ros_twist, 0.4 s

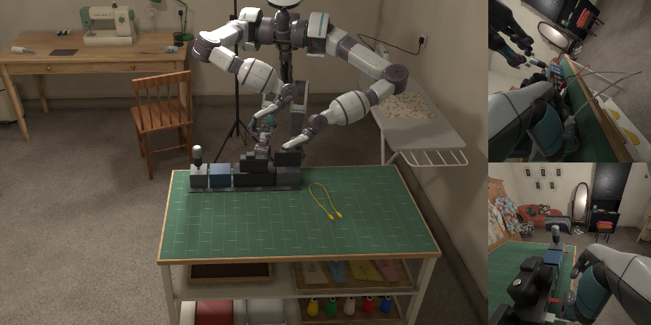R 687 21 177, 49 7 -87, 14 -99 0, 15, tips 24 33 133, 26 83 135, 9 54 93. L 704 170 39, 49 8 -87, -31 95 -9, 6, tips 25 -39 133, 27 -73 135, 9 -56 78. Base. Camera 2454 407 1319, -79 -21 -58, -25 97 -1

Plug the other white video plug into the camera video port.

right_twist: {linear: {x: 0.000, y: 0.000, z: 0.000}, angular: {x: 0.00, y: 0.00, z: 0.00}}
right_gripper: {position: 0.016}
right_thumb: {thumb_x: 0.000, thumb_y: 0.000, thumb_z: 0.000}
right_index: {index_x: 0.000, index_y: 0.000, index_z: 0.000}
right_middle: {middle_x: 0.000, middle_y: 0.000, middle_z: 0.000}
left_twist: {linear: {x: 0.012, y: 0.006, z: -0.001}, angular: {x: 0.06, y: 0.03, z: -0.07}}
left_gripper: {position: 0.000}
left_thumb: {thumb_x: 0.000, thumb_y: 0.000, thumb_z: 0.000}
left_index: {index_x: 0.000, index_y: 0.000, index_z: 0.000}
left_middle: {middle_x: 0.000, middle_y: 0.000, middle_z: 0.000}
cmd_vel: {linear: {x: 0.000, y: 0.000}, angular: {z: 0.000}}
